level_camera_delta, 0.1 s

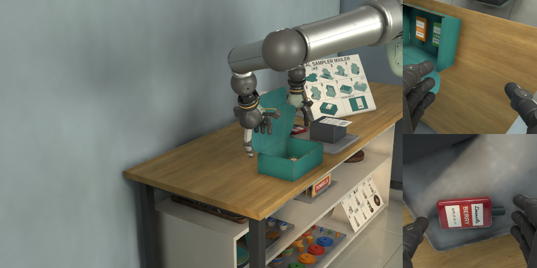R 383 687 2102, 0 100 -1, -81 -1 -59, 109, tips 0 -64 145, 23 62 147, 0 62 147, -23 63 146. L 154 546 1531, 20 91 37, -43 42 -80, 92, tips 0 56 145, 23 -54 147, 0 -54 147, -23 -55 147. Base. Camera 1473, -1 32 95, 100 4 0

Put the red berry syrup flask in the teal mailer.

R499513499501501501501t500500500i500501500m500501500r500500500 L500500500500500500501t500500500i500500500m500500500r500500500 B500500500
